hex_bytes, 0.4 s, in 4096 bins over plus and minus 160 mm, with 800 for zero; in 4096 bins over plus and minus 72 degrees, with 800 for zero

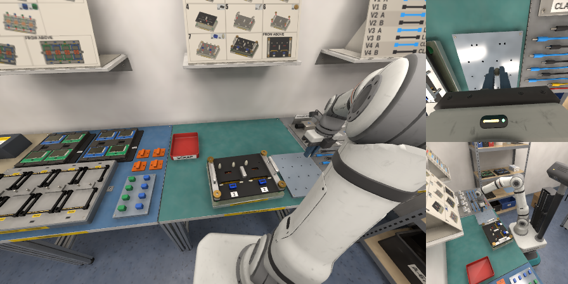R 413 454 412, 0 100 0, 99 0 16, 11. Base. Camera 549, 0 68 73, 100 0 0

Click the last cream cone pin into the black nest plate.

85E38A6BB800800800FFF800800800
